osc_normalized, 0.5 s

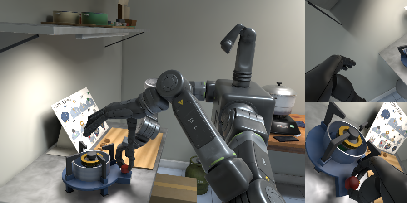R 409 47 953, -2 -1 -100, 86 -50 -1, 28, tips 15 24 124, 24 67 125, 6 66 125, -10 43 56, -22 42 51. L 372 364 1222, 30 0 -95, -95 0 -30, 96, tips 15 12 123, 21 -106 124, 4 -106 125, -13 -107 122, -28 -104 102. Base. Camera 182 963 1510, 13 -95 -28, -99 -16 5

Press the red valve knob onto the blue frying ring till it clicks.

[-0.003, 0.000, -0.066, 0.000, 0.000, 0.000, 0.74, 0.000, 0.000, 0.000, 0.000, 0.000, 0.000, 0.000, 0.000, 0.000, 0.000, 0.000, 0.000, 0.000, 0.000, 0.000, 0.000, 0.000, 0.000, 0.000, 0.000, 0.000, -1.00, 0.000, 0.000, 0.000, 0.000, 0.000, 0.000, 0.000, 0.000, 0.000, 0.000, 0.000, 0.000, 0.000, 0.000, 0.000, 0.000, 0.000, 0.000]
